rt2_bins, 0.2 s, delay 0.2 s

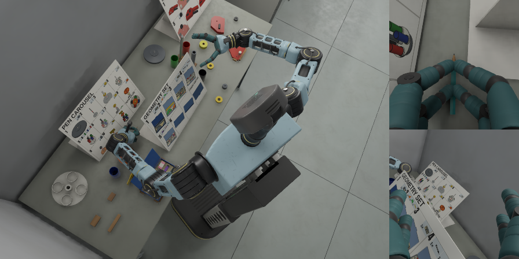R 520 -200 393, 35 93 -8, 86 -29 41, 112, tips 19 -66 131, 19 66 131, -19 66 131, -19 -66 131. L 503 210 28, 26 -53 -80, -90 -43 0, 0, tips 19 6 131, 19 -7 131, -19 -6 131, -19 4 131. Base. Camera -27 409 1560, 21 -28 -93, -63 -77 9

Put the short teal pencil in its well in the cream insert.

0 128 128 128 128 128 128 0 128 128 128 128 128 128 128 128 128 128 128 128 128 130 128 128 128 128 255 128 128 128 128 128 128 128 128 128 128 128 128 128 128 128
